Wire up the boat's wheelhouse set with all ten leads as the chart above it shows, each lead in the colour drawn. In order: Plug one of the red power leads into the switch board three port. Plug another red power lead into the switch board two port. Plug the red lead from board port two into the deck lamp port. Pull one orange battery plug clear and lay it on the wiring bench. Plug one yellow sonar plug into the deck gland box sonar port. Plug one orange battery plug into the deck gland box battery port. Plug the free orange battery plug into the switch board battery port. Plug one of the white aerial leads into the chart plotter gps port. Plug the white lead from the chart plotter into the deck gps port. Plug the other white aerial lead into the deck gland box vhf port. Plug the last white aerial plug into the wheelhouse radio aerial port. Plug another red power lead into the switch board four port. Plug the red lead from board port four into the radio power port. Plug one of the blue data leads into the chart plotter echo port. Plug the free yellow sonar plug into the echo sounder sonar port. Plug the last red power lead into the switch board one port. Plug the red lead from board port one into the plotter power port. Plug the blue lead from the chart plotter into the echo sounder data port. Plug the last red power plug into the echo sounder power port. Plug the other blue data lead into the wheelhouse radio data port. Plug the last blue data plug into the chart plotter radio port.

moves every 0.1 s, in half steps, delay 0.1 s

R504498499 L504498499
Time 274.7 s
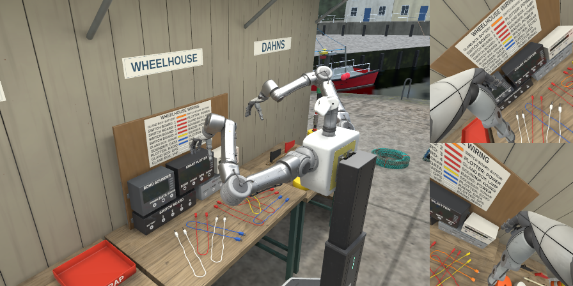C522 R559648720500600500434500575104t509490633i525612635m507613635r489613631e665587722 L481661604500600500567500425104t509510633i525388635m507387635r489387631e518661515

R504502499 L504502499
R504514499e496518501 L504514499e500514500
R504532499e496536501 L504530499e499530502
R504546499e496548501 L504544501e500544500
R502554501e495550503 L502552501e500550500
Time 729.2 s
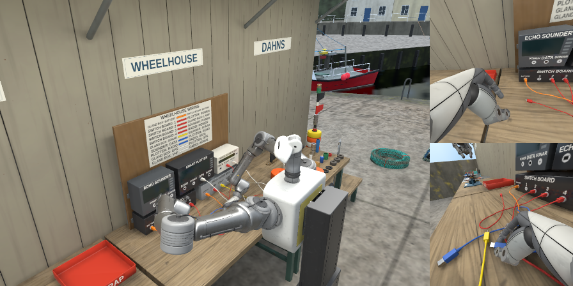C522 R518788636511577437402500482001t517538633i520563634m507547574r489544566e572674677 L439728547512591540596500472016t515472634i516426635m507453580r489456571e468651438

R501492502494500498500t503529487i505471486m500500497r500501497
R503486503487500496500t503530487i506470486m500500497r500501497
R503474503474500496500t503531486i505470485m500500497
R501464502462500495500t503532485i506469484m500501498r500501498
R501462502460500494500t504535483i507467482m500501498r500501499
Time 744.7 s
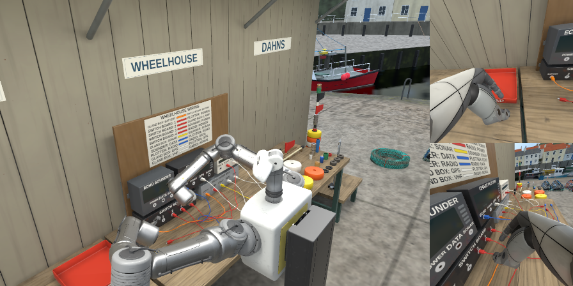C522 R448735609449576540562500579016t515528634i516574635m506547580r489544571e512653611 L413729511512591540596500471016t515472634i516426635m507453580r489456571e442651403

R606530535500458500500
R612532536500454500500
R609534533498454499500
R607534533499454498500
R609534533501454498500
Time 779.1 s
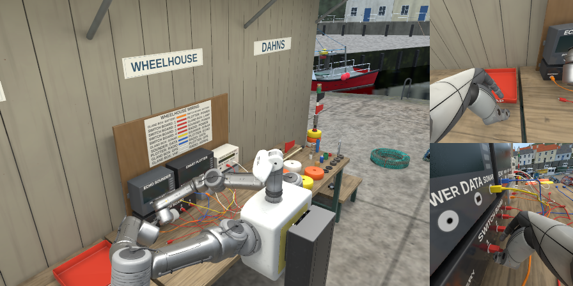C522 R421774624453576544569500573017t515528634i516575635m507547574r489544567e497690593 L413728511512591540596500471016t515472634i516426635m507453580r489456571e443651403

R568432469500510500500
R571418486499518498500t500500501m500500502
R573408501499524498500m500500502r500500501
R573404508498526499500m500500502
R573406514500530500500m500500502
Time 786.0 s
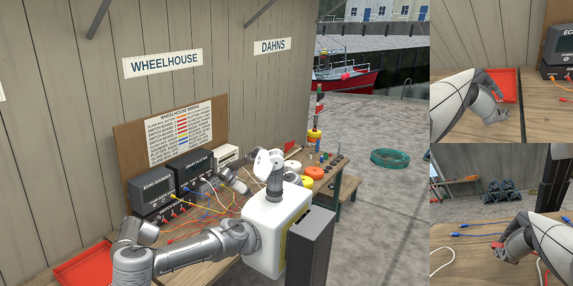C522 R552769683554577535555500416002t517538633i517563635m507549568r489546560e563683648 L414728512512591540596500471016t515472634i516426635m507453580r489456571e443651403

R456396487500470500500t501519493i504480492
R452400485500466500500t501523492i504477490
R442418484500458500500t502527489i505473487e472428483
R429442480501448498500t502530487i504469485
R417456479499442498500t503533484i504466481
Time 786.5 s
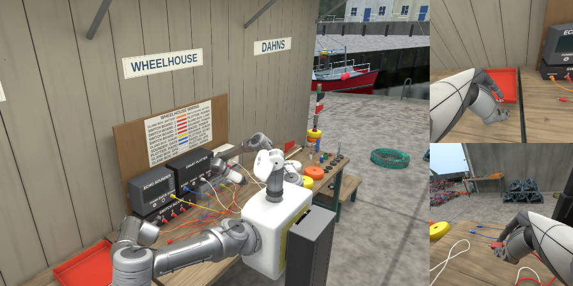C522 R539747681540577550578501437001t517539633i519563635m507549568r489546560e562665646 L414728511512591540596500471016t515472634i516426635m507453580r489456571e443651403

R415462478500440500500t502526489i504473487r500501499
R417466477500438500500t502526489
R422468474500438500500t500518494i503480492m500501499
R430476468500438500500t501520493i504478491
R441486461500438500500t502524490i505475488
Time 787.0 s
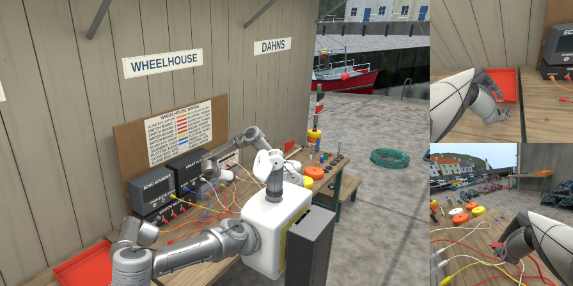C522 R513738674504577564600500494002t516538634i517563635m507549567r489547559e551651639 L413728511512591540596500471016t515472634i516426635m507453580r489456571e443652403

R449492455500438500500t501521492i504479491
R451492454500438500500t502524490i502475488m500499501
R448496459499440502500t502528488i503471486
R442500470499442502500t503532485i504468483
R430508491500448500500t504536482i507465480e479492487
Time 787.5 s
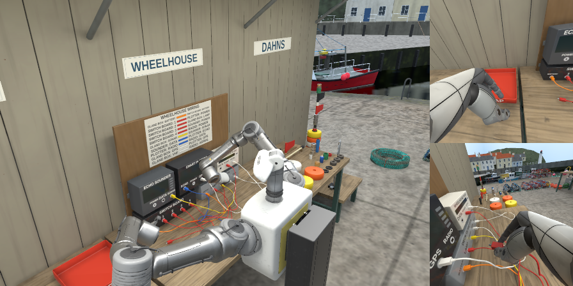C522 R496737663469577556588500548001t517538634i518563635m507548567r489547559e550644635 L413728511512591540596500471016t515472634i516426635m507453580r489456571e443652403

R414518515500456500500t504537481i507463479
R405526531499462502500t504537481
R409530539499468502500t504536482
R431528535499478502500t504536482
R455522530499488502500t504536482
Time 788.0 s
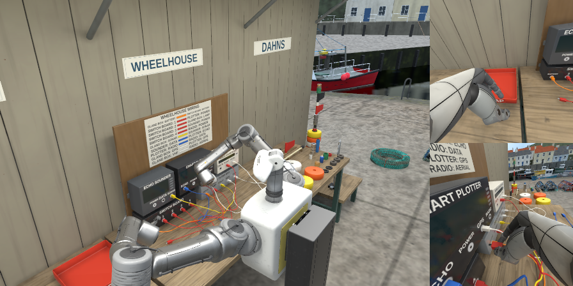C522 R472744670453577543568500574001t517539634i517563635m507548567r489547559e541650634 L413728511512591540596500471016t515472634i516426635m507453580r489456571e443651403

R477514520t504536482
Rt504536482
Rt503533484i507466481
Rt502525489i505473487m500501499
Rt500517494i503481492r500500499
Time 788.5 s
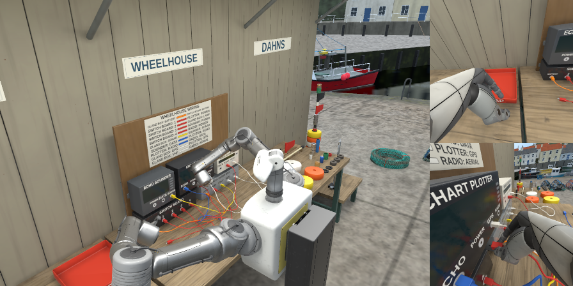C522 R469746672452577542566500575001t517539634i517563635m507549567r489547559e540652634 L413728511512591540596500471016t515472634i516426635m507453580r489456571e443652403

Rt500515495i503482493
Rt500516494r500500501
R505500504t500517494i503483493m500500501r500500501
Rt500517494
R504498501t500517494
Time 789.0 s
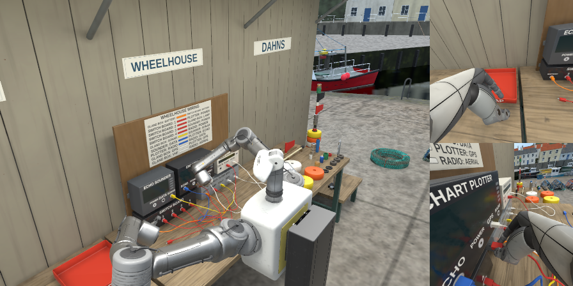C522 R469746672452577542566500575003t516537634i517563635m507549567r489547560e540652634 L413728511512591540596500471016t515472634i516426635m507453580r489456571e443652403

Rt500517494
Rt500517494
R502498501t500517494
R494500506500502500500t500517494
R488500513498506499500t500517494
R485500514t500517494
R487500515500504500500t500517494
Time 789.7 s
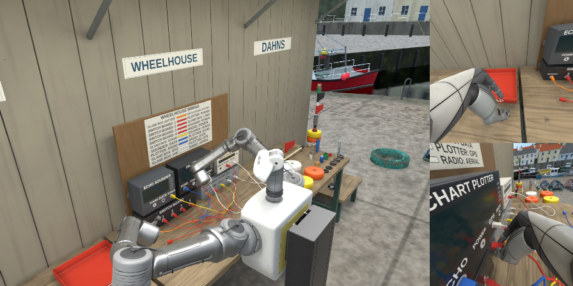C522 R467746674453577543568501573003t516538634i517563635m507549567r489547560e538654634 L413728511512591540596500471016t515472634i516426635m507453580r489456571e443652403

R490500512t500517494
R493498508t500517494
R494496506t500517494
R496496507t500517494
Rt501521493i504479491
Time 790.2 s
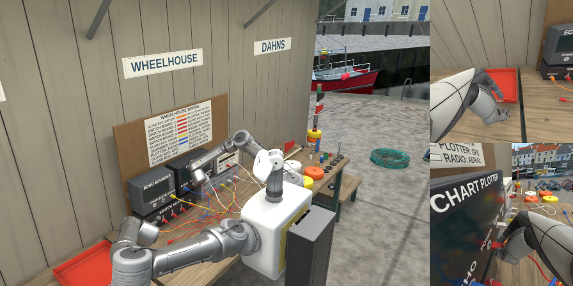C522 R464746676454577544569500572003t516538634i517563635m507549567r489547560e536656633 L414728511512591540596500471016t515472634i516426635m507453580r489456571e443652403

Rt501525490i505475488
Rt502528488i506471486
Rt502532485i506468483
Rt503536483i507465481
Rt504537481i508464479
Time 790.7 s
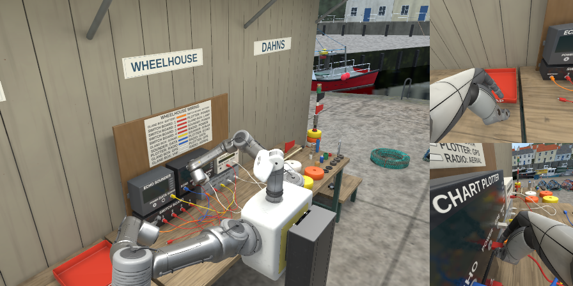C522 R464746677454577544569500572002t517538634i517563634m507549567r489547560e536656633 L413728511512591540596500471016t515472634i516426635m507453580r489456571e443651403

R498500506t503537482
R495502509t503537482
R492500512t503536482
R490500514t503537482
R490502514t503537482
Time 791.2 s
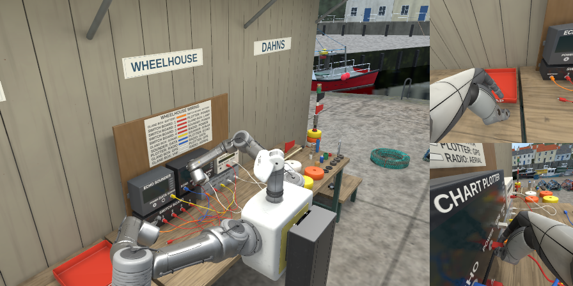C522 R463746677454577544569500572002t517538634i517563634m507549567r489547560e536657633 L414728511512591540596500471016t515472634i516426635m507453580r489456571e442651403

R493502510t503537482
Rt503537482
Rt503537482
Rt503537482
Rt503537482
Rt503533484i507466482
R496500507t501516495i503484494
R501498504t500499500i500500501
R501498502i500501500
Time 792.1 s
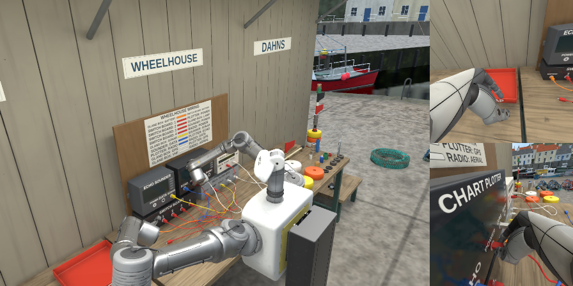C522 R463746678454577544569500572002t517538634i517563635m507549567r489547560e535657633 L414728511512591540596500471016t515472634i516426635m507453580r489456571e442651403

hold
Rt500500499i500500499
Rt500499500i500501500
R509490497t499494500i500505500m500499502r500499502
R513480491t498491500i499509500m500498507r500497506
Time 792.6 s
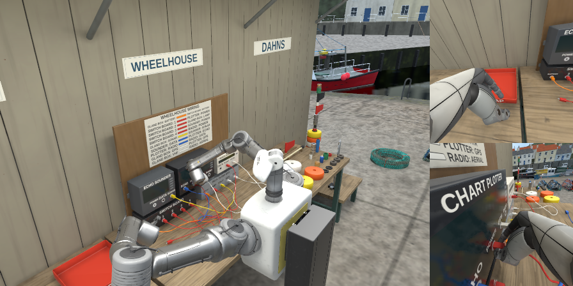C522 R462746678454577544569500572006t516535634i517566635m507549567r489547560e536656633 L413728511512591540596500472016t515472634i516426635m507453580r489456571e443652403

R522468484t499493500m500499505r500497507
R530458476i499504500m499499507r500497507
R542456465500504500500i500500501m499500506r500499506
R554456454500508500500t500500501e523454494
R553472451498524499500m500500503
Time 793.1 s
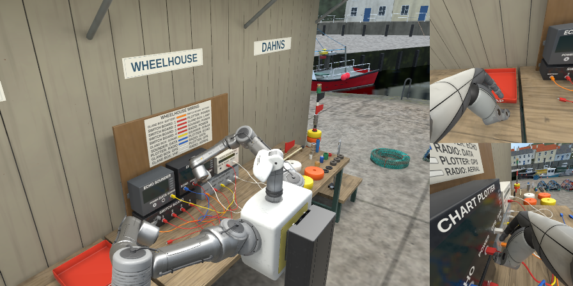C522 R470737672454577545570500571017t515528634i516574636m507547577r489543570e543646633 L413728511512591540596500471016t515472634i516426635m507453580r489456571e443652403

R543492455498544499500m500500502
R533510460499558498500m500500502
R528516463501564498500
R531518459500566500500
R539520455500566500500
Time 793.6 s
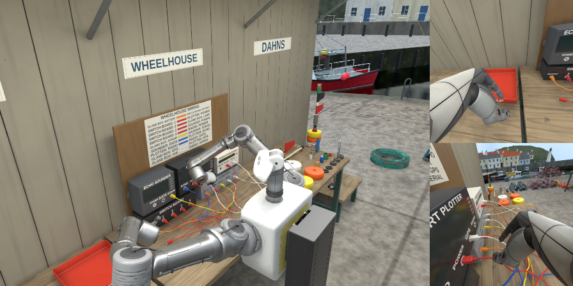C522 R480736661477577560594500535016t515528635i517574636m507547580r489543571e533650629 L413729511512591540596500471016t515472634i516426635m507453580r489456571e442651403

R543522455500564500500
R543524455500566500500
R541524456498566499500e476548497
R541526456498566499500e475536492
R540524458500566500500e488532498
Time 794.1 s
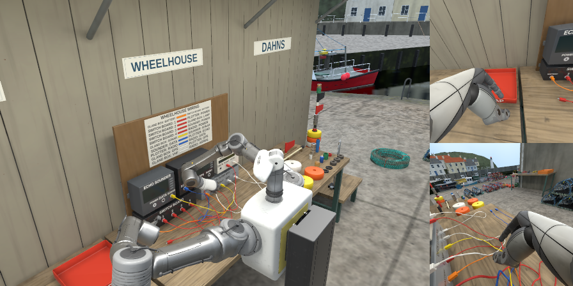C522 R492742649514577562597501477016t515528635i517574636m507547580r489543571e528660629 L413728511512591540596500471016t515472634i516426635m507453580r489456571e443651403

R542524458500566500500
R541524460498566499500
R540524464498566499500
R534524471500564500500
R528522477500566500500
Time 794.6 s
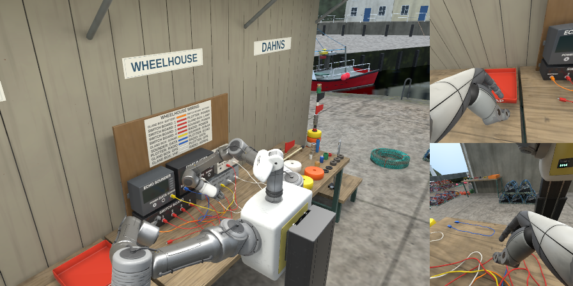C522 R503748638547577544568500427016t515528635i517574636m507547580r489543571e532670634 L413728511512591540596500471016t515472634i516426635m507453580r489456571e443651403

R523520480500566500500
R522520482499566502500
R524522482498566501500
R524522482498566501500
R526520483500566500500
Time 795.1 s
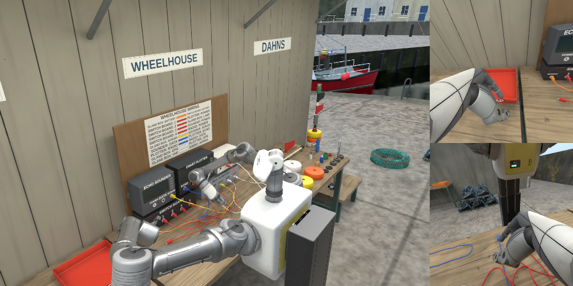C522 R508753632563577515522500402016t515528635i517574636m507547580r489543571e542677640 L413728511512591540596500471016t515472634i516426635m507453580r489456571e443652403

R526520483500566500500
R529528482499566502500
R531540480499566502500
R534556477498568501500
R537572474498568501500
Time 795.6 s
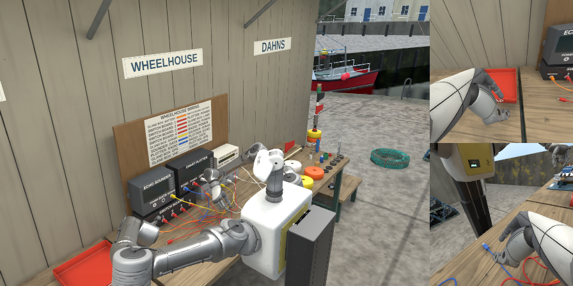C522 R515760626560577478465501406016t515528635i517574636m507547580r489543571e563682648 L413728511512591540596500471016t515472634i516426635m507453580r489456571e443652403

R537574476500560500500
R532562478500548500500
R521540486499532502500
hold
hold
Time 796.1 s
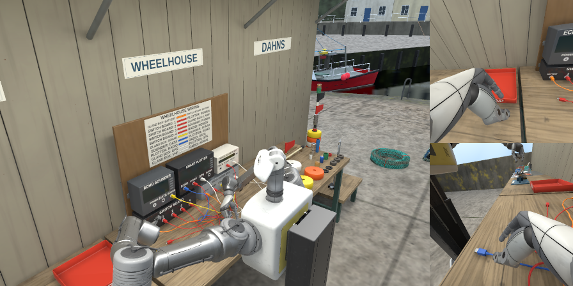C522 R522776619543576452426500433016t515528635i517574636m507547580r489543571e584689650 L414728511512591540596500471016t515472634i516426635m507453580r489456571e443651403

hold
R502500499
hold
hold
R503500497
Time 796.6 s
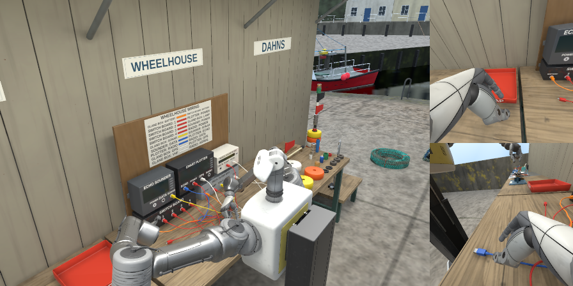C522 R522776619543576452426500433016t515528635i517574636m507547580r489543571e585689650 L413728511512591540596500471016t515472634i516426635m507453580r489456571e443651403

R501500496
hold
hold
hold
R514506488
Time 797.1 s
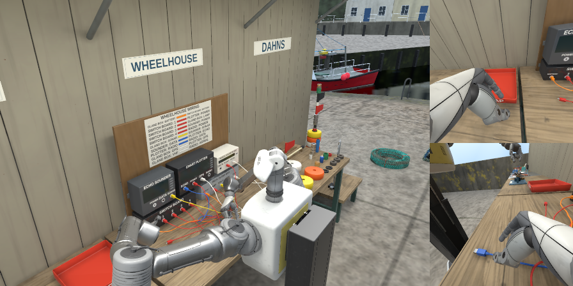C522 R522776619543576452426500433016t515528635i517574636m507547580r489543571e585690650 L414728511512591540596500471016t515472634i516426635m507453580r489456571e443651403

R527516473502498501500
R539526462502496501500
R540530458500496500500
R533532468
R520530481500498500500t501503500i500496500
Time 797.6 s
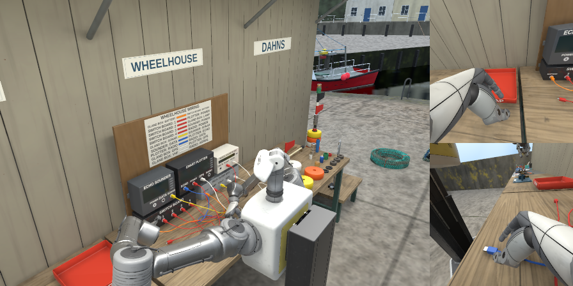C522 R530783610544577453427500431016t515528635i517574636m507547580r489543571e589692650 L414728511512591540596500471016t515472634i516426635m507453580r489456571e443651403

R509526490t501506500i500493500
R506520495i500493500
R503510497t501505500i500493500
Rt501505500
Rt501511497i502488496m500500499
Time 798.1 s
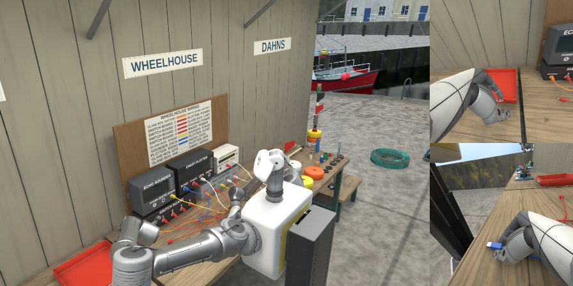C522 R531787609545577454428500431007t516533635i517565636m507547580r489543571e589694649 L414728511512591540596500471016t515472634i516426635m507453580r489456571e442651403

Rt502523492i504478491m500500496r500500497
Rt501503500i500500499m500500501r500500501
Ri500502500m500500501r500500501
R501496498t500505499i500495499
R502488499t501513496i502484495m500500497r500501498
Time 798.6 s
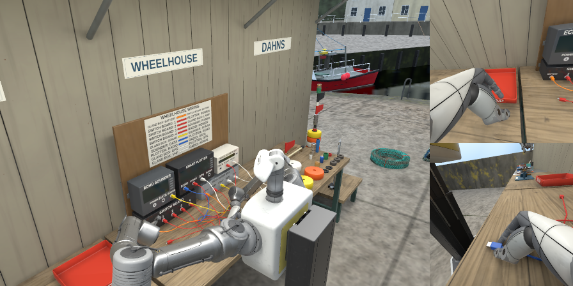C522 R531787609545577454428500431004t516536635i517564635m507547580r489543571e589694649 L414728511512591540596500471016t515472634i516426635m507453580r489456571e442651403

R502472499t503525489i505473488r500500497
R502460499t503525490i505475489m500500496r500500497
R502456499t501518493i503482492m500500497r500500497
R502460499t501518494i503482493m500500497r500500497
R501474498t501518494m500500497r500500497
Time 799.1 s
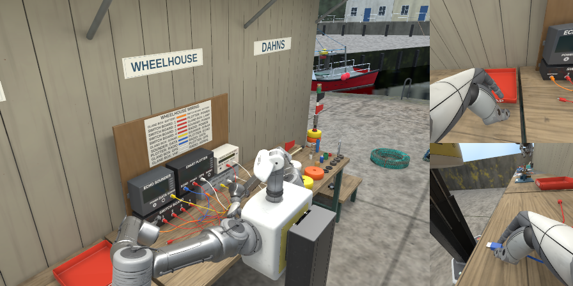C522 R531778609544577454428500431002t516536634i517562635m507548575r489544567e592688650 L414728511512591540596500471016t515472634i516426635m507453580r489456571e443651403

Rt501519494m500500497r500501497
R502498499t501519494m500500497r500501497
Rt501519494m500500497r500501497
R501494498500498500500t501519494m500500497r500501497
R491474489500484500500t501519494m500500497
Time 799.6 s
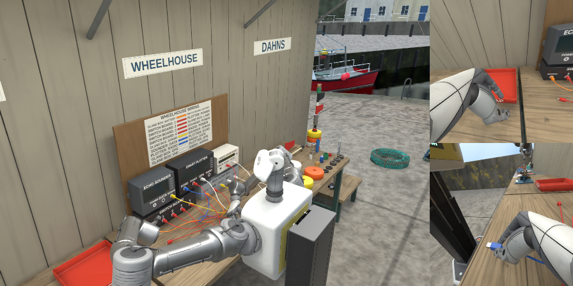C522 R531777609545577454428500431002t516536634i517562635m507548571r489545562e592688650 L414728512512591540596500471016t515472634i516426635m507453580r489456571e442651403

R479450479500466500500t501519493m500500497r500501498
R468426469500450500500t502521492i504480491m500501498r500501499e414460501
R460412460500438500500t502525490i504476489
R456410459500432500500t503528488i505472486
R453418463501432498500t504532486i504469484
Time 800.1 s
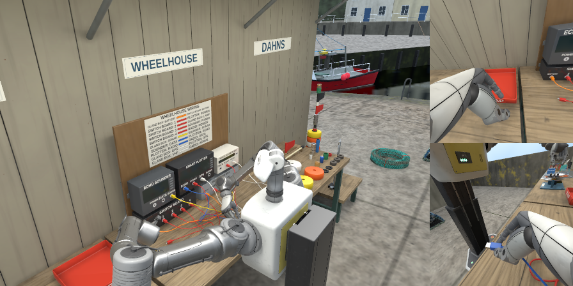C522 R523759602560577478466500406002t516537634i521562635m507549568r489546560e571678649 L413728512512591540596500471016t515472634i516426635m507453580r489456571e442652403

R447438469501434498500t504535483i503466480
R439456473498434499500t505539480i506463477
R434466476498432499500t505539480i507463478
R434468478501432498500t505538480
R436468478502432501500t505538480
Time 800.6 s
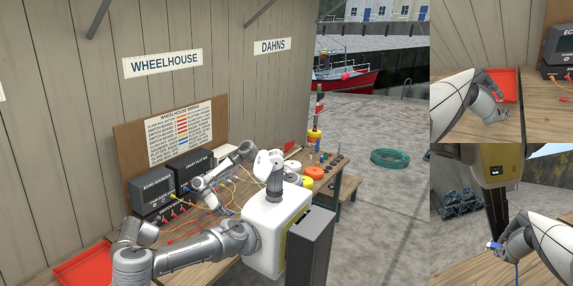C522 R507747597562576516526500403002t516538634i518562635m507549568r489546560e538674637 L413728511512591540596500471016t515472634i516426635m507453580r489456571e443652403

R438468477500432500500t505538480
R438468477500434500500t505538481e399466415
R439472481500434500500t505538481e401442399
R436476491502432501500t505538481e413444396
R436484497501432502500t505538481e428454401
